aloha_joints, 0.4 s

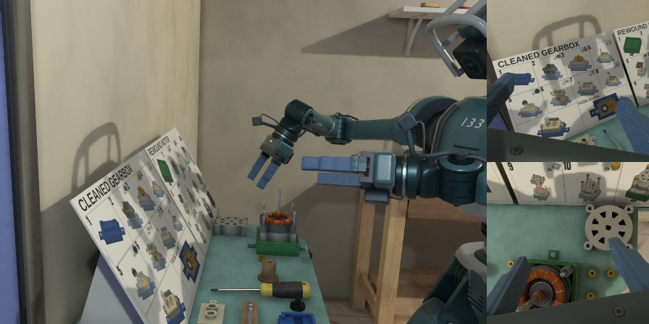R joints 73 59 -65 116 -115 82 45, 512 -244 170, 51 7 -86, 14 -99 0, 86. L joints 35 84 -35 138 14 -26 -130, 476 219 297, 89 -45 -7, -44 -81 -38, 110. Torso joints 397. Base. Camera 670 921 453, -10 -98 -20, -99 9 4
[0.605, 1.459, -0.612, 2.408, 0.239, -0.448, -2.267, 1.00, 1.278, 1.024, -1.126, 2.016, -2.010, 1.432, 0.788, 0.78, 0.397, 0.000, 0.000, 0.000]

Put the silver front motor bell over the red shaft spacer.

[0.606, 1.459, -0.612, 2.408, 0.239, -0.448, -2.266, 1.00, 1.180, 1.037, -1.146, 1.778, -2.065, 1.244, 0.636, 0.96, 0.397, 0.000, 0.000, 0.000]
